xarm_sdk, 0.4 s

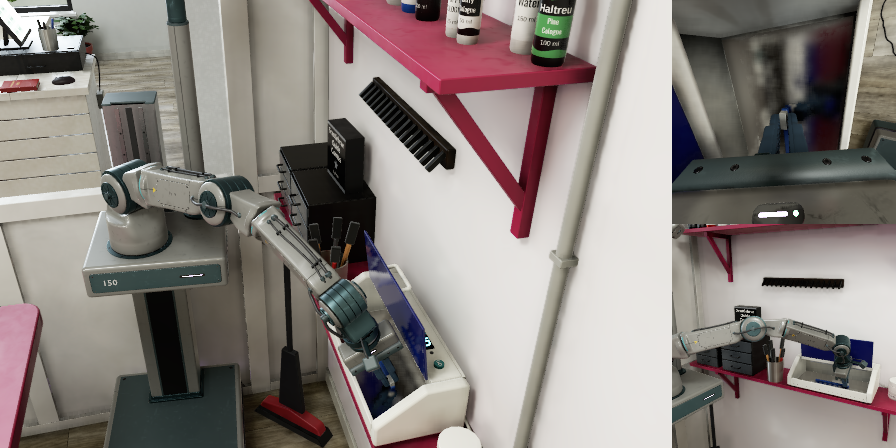R 619 531 45, -3 43 -90, 10 -90 -43, 10. Camera 1518 269 944, -85 14 -51, 16 99 1
arm.set_servo_cartesian([618.7, 531.0, 44.6, -154.3, -0.8, 6.2])
arm.set_gripper_position(75)

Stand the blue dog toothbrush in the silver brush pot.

arm.set_servo_cartesian([619.3, 529.6, 46.0, -154.4, -0.7, 6.2])
arm.set_gripper_position(53)
